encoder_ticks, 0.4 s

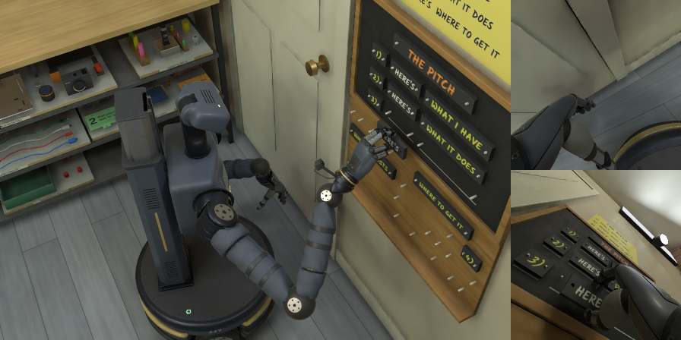R joints 60 53 -26 122 -3 -34 68, 570 -224 1000, 96 29 1, -1 -1 100, 38, tips 15 19 124, 24 72 125, 6 72 125, -10 43 56, -22 42 51. L joints -17 16 -21 132 -5 -100 47, 293 169 332, -32 -13 -94, -86 -37 35, 96, tips 15 12 123, 21 -106 124, 4 -106 125, -13 -107 122, -28 -104 102. Torso joints 272. Base. Camera 72 -1356 2207, 7 67 -73, 98 -17 -6
2729,2647,1753,3431,2015,1666,2827,38,15,19,124,24,72,125,6,72,125,-10,43,56,-22,42,51,1857,2226,1806,3553,1992,913,2586,96,15,12,123,21,-106,124,4,-106,125,-13,-107,122,-28,-104,102,272,0,0,2048

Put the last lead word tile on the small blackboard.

2811,2583,1699,3400,2028,1623,2784,23,18,49,115,22,57,122,5,57,120,-11,43,56,-22,41,51,1857,2226,1807,3554,1992,913,2586,96,15,12,123,21,-106,124,4,-106,125,-13,-107,122,-28,-104,102,272,0,0,2048
